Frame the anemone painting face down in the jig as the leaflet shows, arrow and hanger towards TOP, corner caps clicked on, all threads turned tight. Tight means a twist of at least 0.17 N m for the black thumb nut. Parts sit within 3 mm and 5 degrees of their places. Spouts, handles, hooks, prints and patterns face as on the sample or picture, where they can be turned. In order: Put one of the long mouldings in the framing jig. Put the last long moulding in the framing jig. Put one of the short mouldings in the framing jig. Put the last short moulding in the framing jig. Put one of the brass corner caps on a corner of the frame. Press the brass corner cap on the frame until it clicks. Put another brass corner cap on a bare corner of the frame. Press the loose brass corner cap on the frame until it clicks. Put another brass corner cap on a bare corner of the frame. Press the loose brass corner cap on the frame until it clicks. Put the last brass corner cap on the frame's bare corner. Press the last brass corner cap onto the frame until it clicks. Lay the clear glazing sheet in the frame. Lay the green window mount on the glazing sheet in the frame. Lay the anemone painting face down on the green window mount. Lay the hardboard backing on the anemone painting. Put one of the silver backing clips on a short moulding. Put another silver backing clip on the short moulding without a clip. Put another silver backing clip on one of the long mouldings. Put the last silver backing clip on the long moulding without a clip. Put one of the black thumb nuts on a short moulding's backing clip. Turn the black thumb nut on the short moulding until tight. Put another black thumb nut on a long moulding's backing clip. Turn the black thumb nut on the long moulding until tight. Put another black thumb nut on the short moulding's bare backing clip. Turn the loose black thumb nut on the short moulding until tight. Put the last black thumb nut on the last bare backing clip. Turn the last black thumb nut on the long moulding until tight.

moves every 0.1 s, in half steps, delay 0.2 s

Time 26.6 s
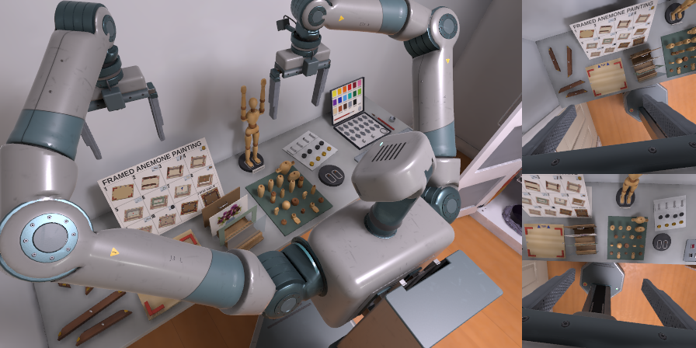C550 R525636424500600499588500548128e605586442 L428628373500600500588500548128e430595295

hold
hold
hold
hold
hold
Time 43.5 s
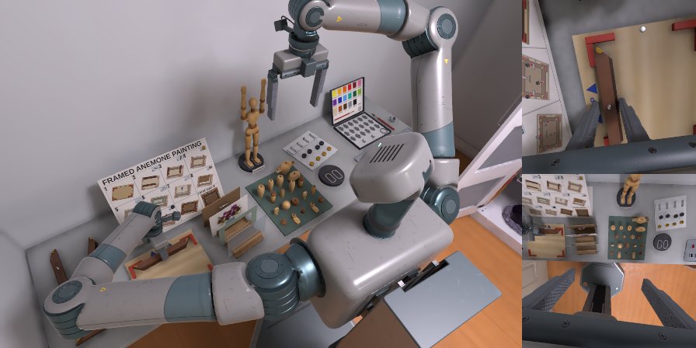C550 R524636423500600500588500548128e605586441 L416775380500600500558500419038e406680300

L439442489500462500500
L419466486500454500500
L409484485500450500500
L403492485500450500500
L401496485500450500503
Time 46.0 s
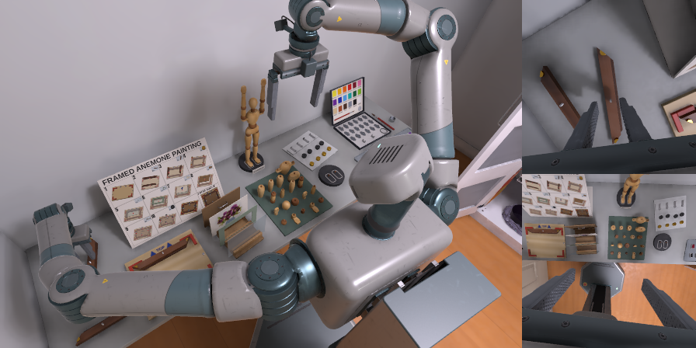C550 R524636423500600500588500548128e605587441 L351770369500600500595500530041e405680308

L508542499
L508546501
L506542500502500502500e503516516
L506534498
L504520498
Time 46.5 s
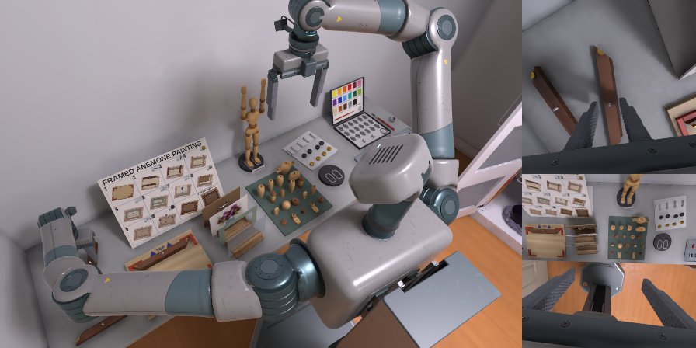C550 R524636423500600500588500548128e605587441 L351777370500600500595500530041e406683309

hold
hold
hold
L502498498500500500460
hold
hold
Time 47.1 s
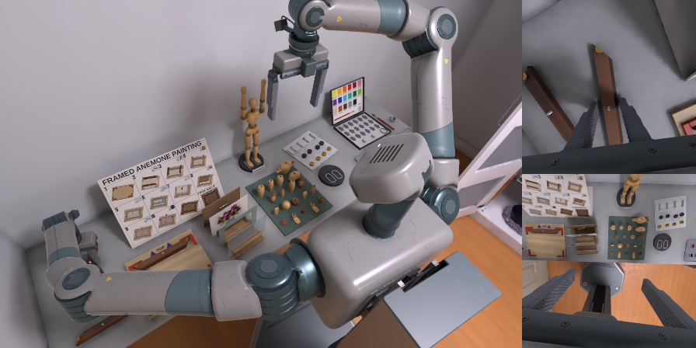C550 R524636423500600500588500548128e605586441 L351781370500600500595500530041e406684310

hold
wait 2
L502472500
L504446498
L510412499500494500500
L521396494500486500500
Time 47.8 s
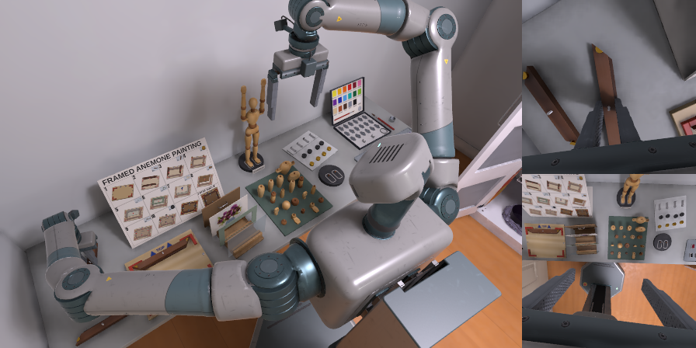C550 R523636423501600500588500548128e605586441 L351780369500600500595500530023e406684310

L539404491500472500500
L555426484500460500500
L572456481500452498500
L584478478500450498500
L590490477500448498500
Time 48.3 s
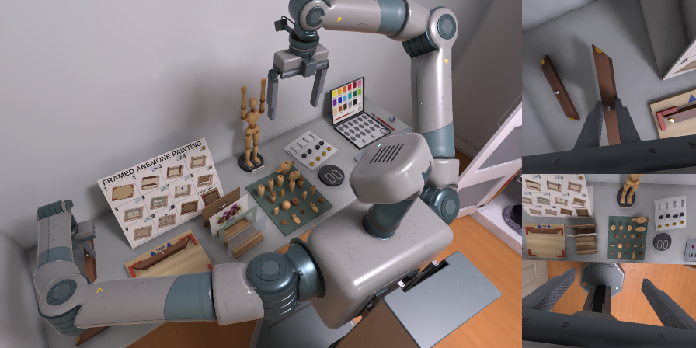C550 R524636423500600500588500548128e605586441 L357763368499600500590501544023e405676301

L594494475500448498500
L594496475500446498500
L594496475500446498500
L594498477500446498500
L594498477500448498500
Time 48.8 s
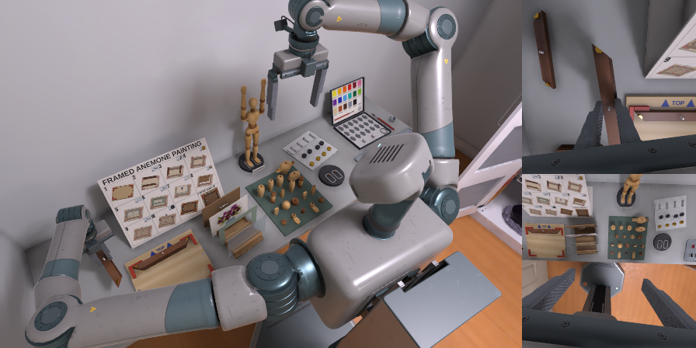C550 R524636423501600500588500548128e605586441 L374762364499600500569501572023e407674288

L594498477500448498500
L594498477500448500500
L594498477500446500500
L594498475500446498500
L592498475500446498500
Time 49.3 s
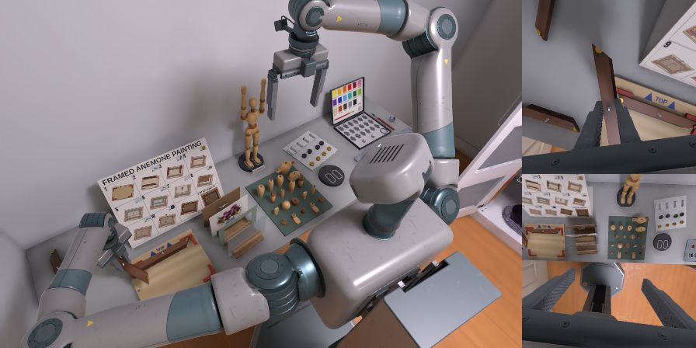C550 R524636423501600500588500548128e605586441 L392762360499600500540500592023e409672280

L592496475500446498500
L594496477500446498500
L594498475500446500500
L594498475500448500500
L592498477500448500500
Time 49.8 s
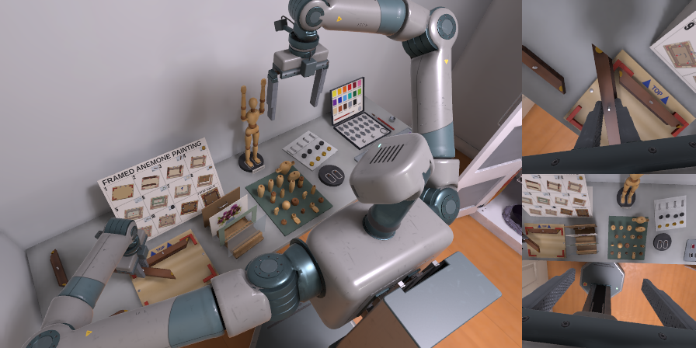C550 R524636423501600500588500548128e605586441 L409762355500600500504500600023e410670274

L592500477500448498500
L590506477500446498500
L584518478500446498500
L578532480500446500500
L567540483500452500500e495514518
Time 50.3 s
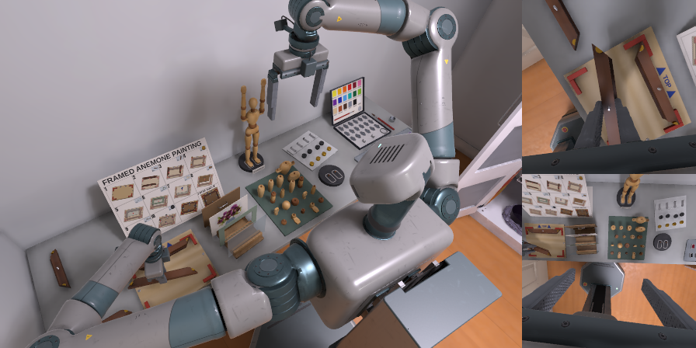C550 R524636423500600500588500548128e605586441 L427763351499600500469500595023e411670271

L555542486502458500500e495510518
L537532491502472498500e497506514
Le497506508
L510506497500492500500
hold
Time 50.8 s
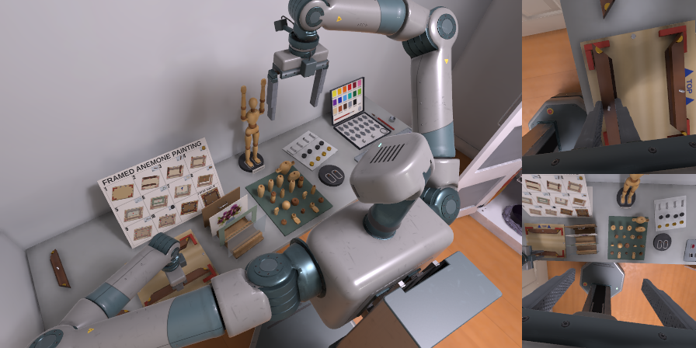C550 R524636423501600500588500548128e605586442 L438770348500600500443500582023e411672274

hold
L502496500500500500500
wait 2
L500510500498500502500
L500522500496500506500
L502530500495500508500
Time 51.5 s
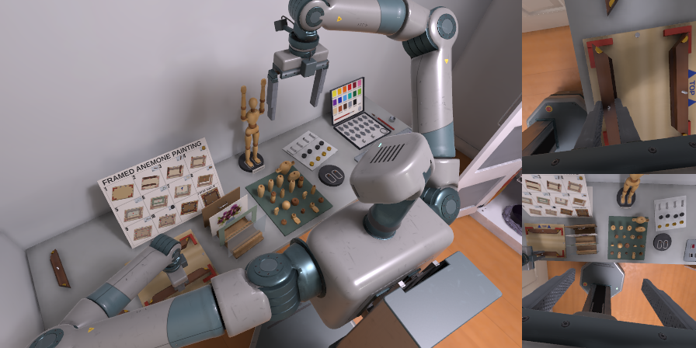C550 R524636423500600500588500548128e605586442 L438771348500600500442500581023e411673274

L504526502495500510500
L506518504
L510508505
L510504503500500500500
L508504501502500496500
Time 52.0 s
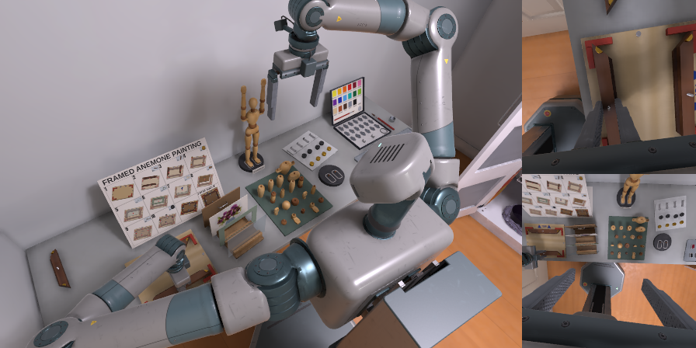C550 R524636423500600500588500548128e605586442 L438775349496600497442500581023e409676279

L506508500505500492500
L506510498507500490500
L506510496
L507506492
hold
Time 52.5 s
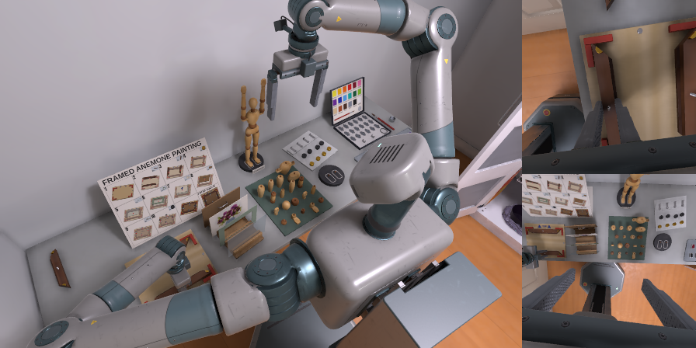C550 R523636422501600500588500548128e605586442 L439777349498600499441500581023e410676278

hold
hold
L504498498
hold
hold
L504498498500500500515
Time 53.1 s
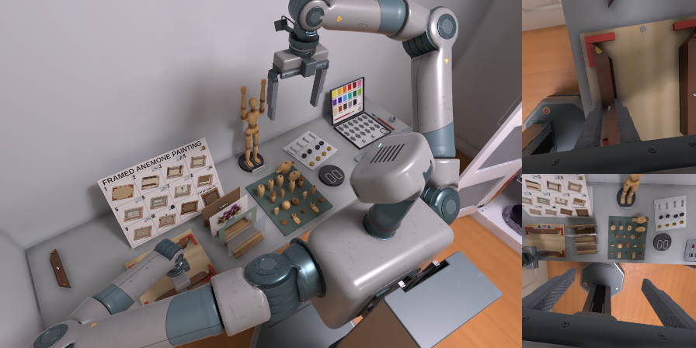C550 R524636423500600500588500548128e605586442 L439778348499600500442500581023e410676276

hold
hold
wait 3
L502474500
L500448500
L498424498500508500500
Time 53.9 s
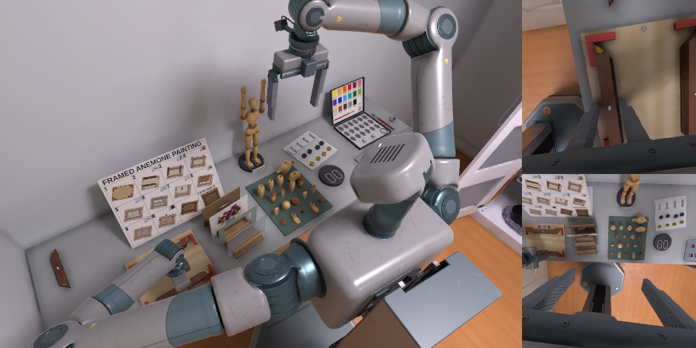C550 R524636423500600500588500548128e605586442 L440778348500600500442500581038e410676276

L492418493500518500500
L487430491500532500500
L481446489500542500500
L475464486500550500500
L471476484500552500500
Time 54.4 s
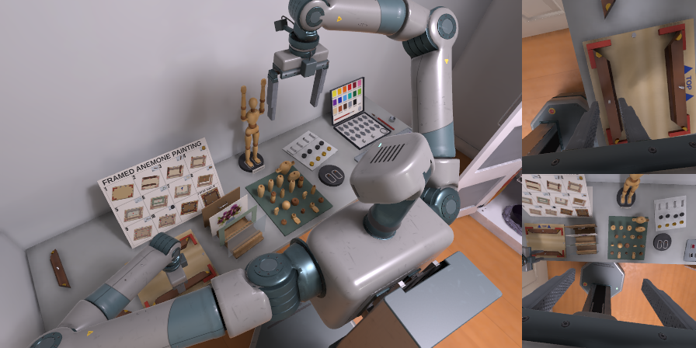C550 R524636423500600500588500548128e605586442 L438766347500600500448499585038e411671272

L467486481500554500500
L465494479498554500500
L463496479500554500500
L463498479500554500500
L463498479500554502500
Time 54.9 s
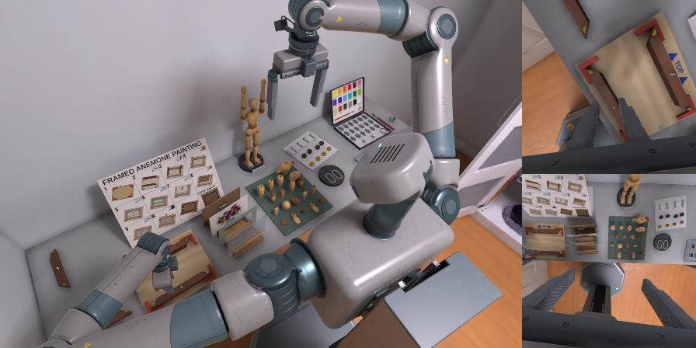C550 R524636423500600500588500548128e605586442 L432761344500600500480500598038e414667266

L463498479500554502500
L463498479500554502500
L463496479500554500500
L463496479500554500500
L463498479500554500500
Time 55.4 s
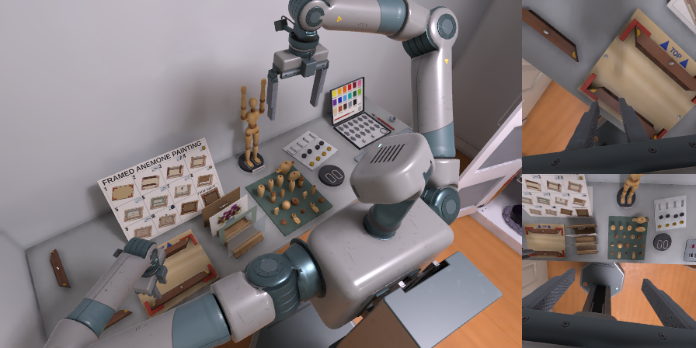C550 R524636423500600500588500548128e605586442 L425762340500600500516500599038e416665261

L463498479500554502500
L463498479500552502500
L463498479500552502500
L463496479500554500500
L463498479500554500500
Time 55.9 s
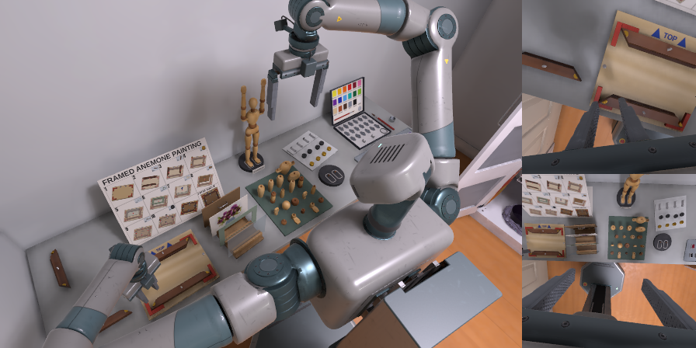C550 R524636423500600500588500548128e605586442 L418762337500600500550500586038e418663257

L463498479500554500500
L463498479500554502500
L461496479500554502500e505500488
L463496479500554502500e507500488
L463496479500554500500e505502490
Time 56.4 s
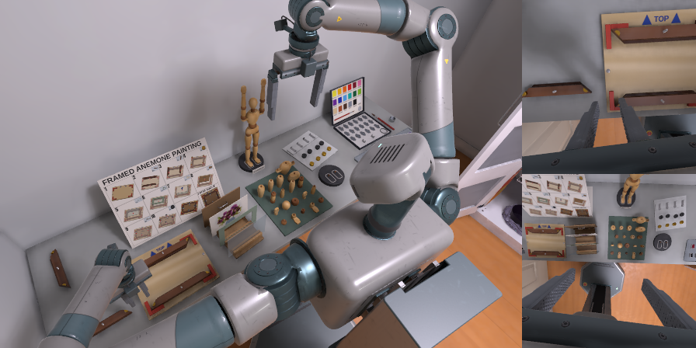C550 R524636423500600500588500548128e605586442 L410762332500600500578499563038e419661254

L463498479500554500500
L463498479500554500500
L463498479500554502500
L463498479500552502500
L463498479500552502500
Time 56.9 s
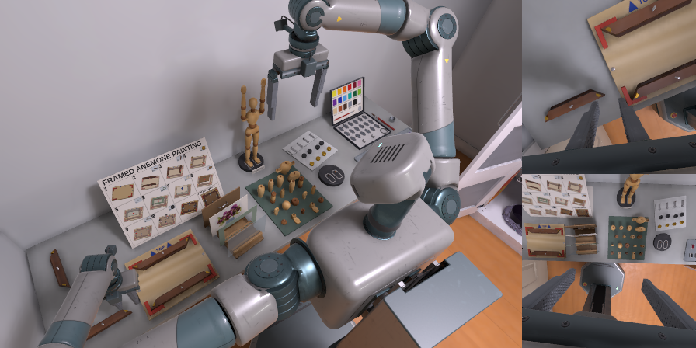C550 R524636423500600500588500548128e605586442 L402761329500600501595499531038e421660252

L463496479500554502500
L463496479500554500500
L463498479500554500500
L463500479500554500500
L465504479500554502500
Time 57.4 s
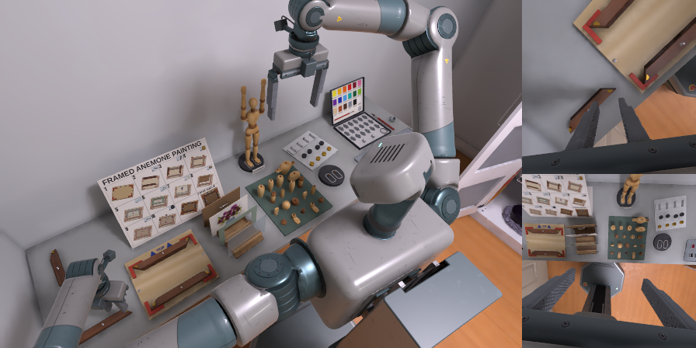C550 R524636423500600500588500548128e605586442 L395761324500600500600500495038e422659251

L467508481500554502500
L469512482500554502500
L471516484500554502500
L473520484500554500500
L475524486500554500500
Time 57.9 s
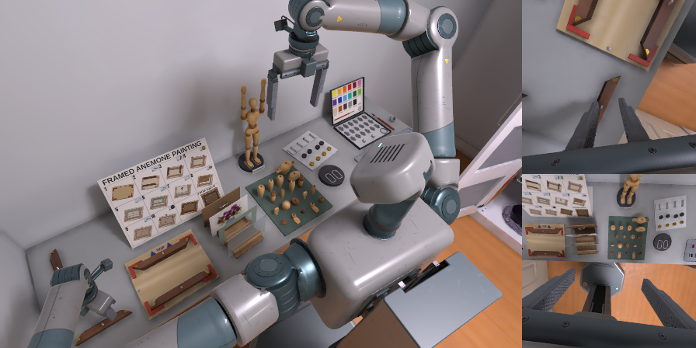C550 R524636423500600500588500548128e605586442 L388763321500600500592500460038e422659251

L475526484500552500500
L475528486500552502500
L477526486500548502500
L485518491500536502500
hold
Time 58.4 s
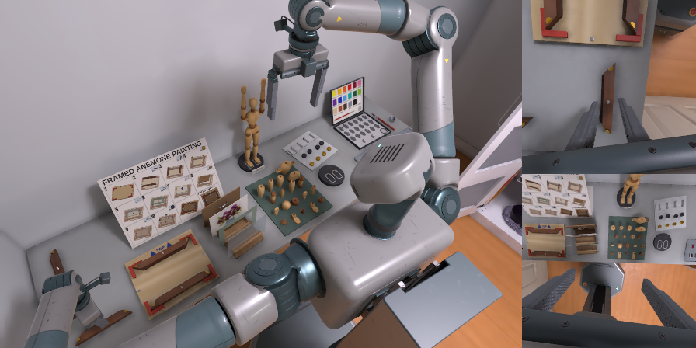C550 R524636423500600500588500548128e605586442 L382768318500600500571500430038e420660253

hold
L502498498
hold
hold
L504514500
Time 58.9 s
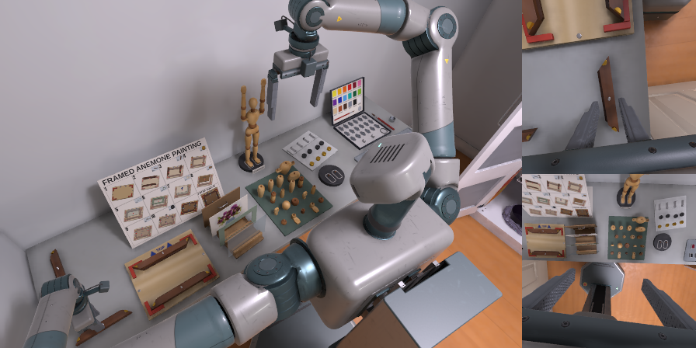C550 R524636423500600500588500548128e605586442 L380770317500600500559500420038e420661254

L506530502
L508544503500502500500
L508546503
L506542500
L504534500
L502522500
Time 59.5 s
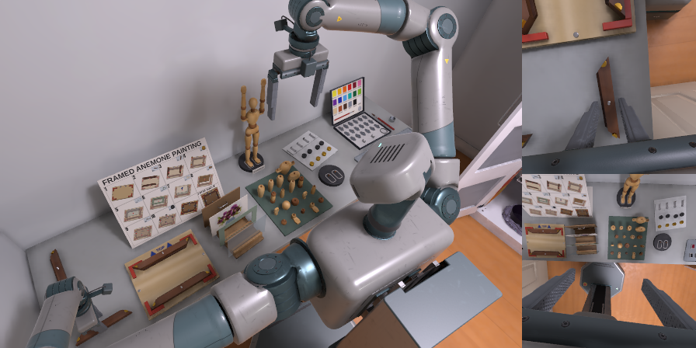C550 R524636423500600500588500548128e605586442 L381776317500600500559500419038e419662256

hold
hold
L504498500
L504496500500500500462
hold
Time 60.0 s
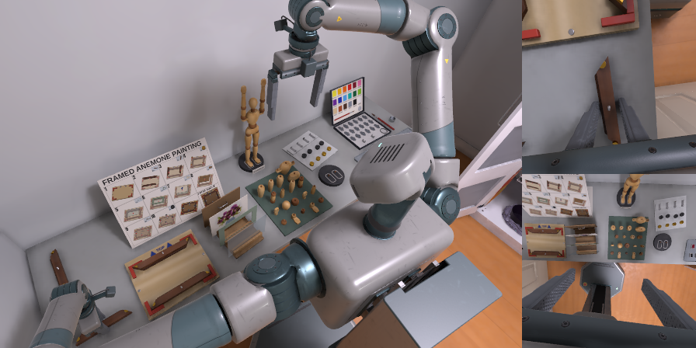C550 R524636423500600500588500548128e605586442 L381781317500600500559500419038e417664258

hold
hold
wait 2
L502474500
L502446500
L508414505500494500500e516482469
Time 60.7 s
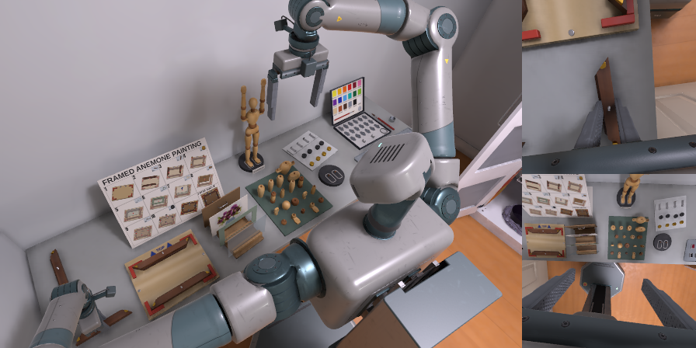C550 R524636423500600500588500548128e605586442 L381781317500600500559500419023e417664258

L517396511500486500500e521480463
L538404529500474500500e514490477
L555426544500462500500
L572458560500454500500
L581480570500450500500
